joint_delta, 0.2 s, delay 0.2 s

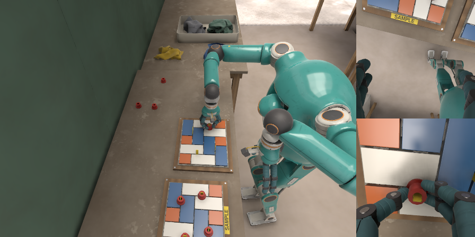R joints 84 46 -72 110 83 -88 83, 403 -84 46, -1 -1 -100, 100 -4 0, 16, tips 0 -17 145, 12 16 146, -12 17 146. L joints 83 101 -43 121 -62 105 -43, 322 346 285, 0 0 -100, 0 -100 0, 126, tips 0 75 145, 12 -74 147, -12 -74 147. Torso joints 475. Base. Camera 600 754 995, -3 -69 -72, -99 9 -5

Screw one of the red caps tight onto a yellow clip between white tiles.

R497499503500499498550485t500519492i500487495m500485494 B500500500
